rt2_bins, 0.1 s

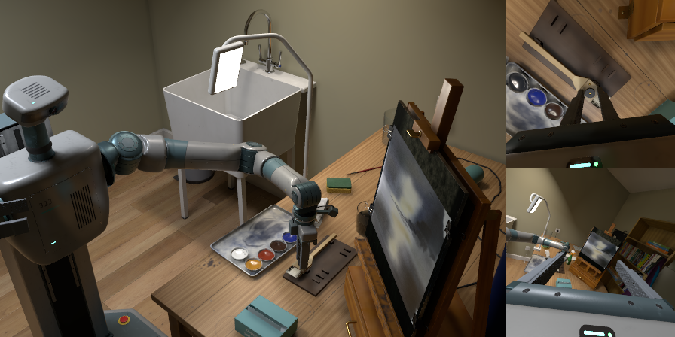R 459 -235 597, 42 91 -7, 87 -38 33, 128. L 591 480 47, 0 0 -100, 77 -64 0, 33. Base. Camera 1231 -493 1147, -55 63 -54, 76 65 -1

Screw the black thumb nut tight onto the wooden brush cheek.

0 128 128 128 128 128 128 0 128 128 128 128 128 168 190 128 128 128
